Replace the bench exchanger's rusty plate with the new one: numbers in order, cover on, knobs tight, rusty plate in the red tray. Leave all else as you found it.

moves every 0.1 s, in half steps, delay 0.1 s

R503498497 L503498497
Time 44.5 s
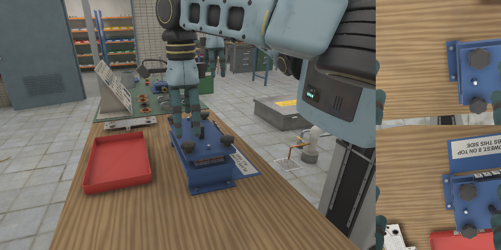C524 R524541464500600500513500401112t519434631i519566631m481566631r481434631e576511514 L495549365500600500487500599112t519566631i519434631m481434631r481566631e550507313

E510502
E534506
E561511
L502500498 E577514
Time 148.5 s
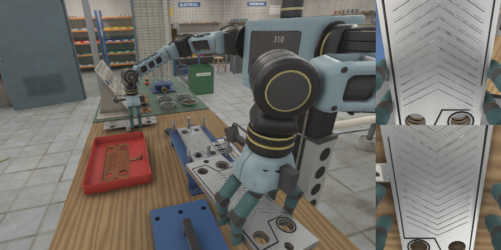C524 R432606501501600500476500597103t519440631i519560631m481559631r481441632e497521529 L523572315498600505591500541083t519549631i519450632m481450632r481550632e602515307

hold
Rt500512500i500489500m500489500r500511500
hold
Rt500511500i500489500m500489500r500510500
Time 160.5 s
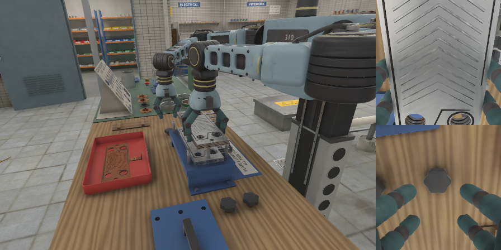C524 R475586471500600500401500486042t519471631i519529631m481529631r481471631e517517534 L509573397499600505597499525083t518549631i519450632m481450632r481549632e555516330

L497496545
hold
hold
hold
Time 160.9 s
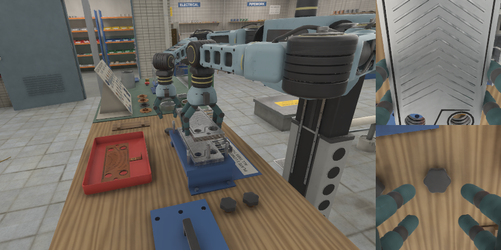C524 R475587471500600500401500486044t519470631i519530631m481530631r481470631e517517534 L508573405499600505597500525083t518549631i519450632m481450632r481549632e549516337

hold
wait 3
L503496497
hold
L503496497
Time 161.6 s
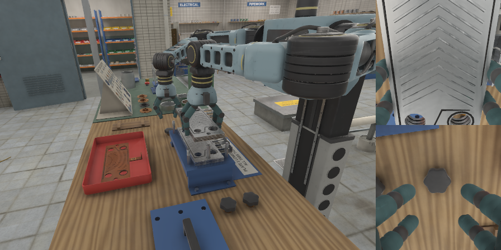C524 R475586471500600500401500486044t519470631i519530631m481530631r481470631e517517534 L508573404498600505597500525083t518549631i519450632m481450632r481549632e549516337

hold
hold
hold
L502508499
L504520499502500499500
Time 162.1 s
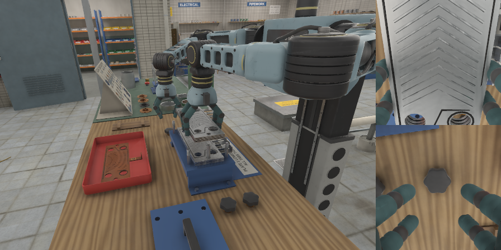C524 R475586471500600500401500486044t519470631i519530631m481530631r481470631e517517534 L508573404498600505597500525083t518549631i519450632m481450632r481549632e549516336

L504528499
L504526499
L504526499
L504526499t501470498i499543493m499543493r499456493
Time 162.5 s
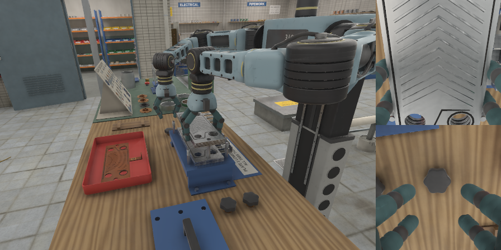C524 R475586471500600500401500486044t519470631i519530631m481530631r481470631e517517534 L508577404499600506597499525083t518549631i519450632m481450632r481549632e549518337

L502536499i499543493m499543493r499456493
L502544500i499543493m499543493r499456493
L502542500i499543493m499543493r499456493
L504534499i499543493m499543493r499456493
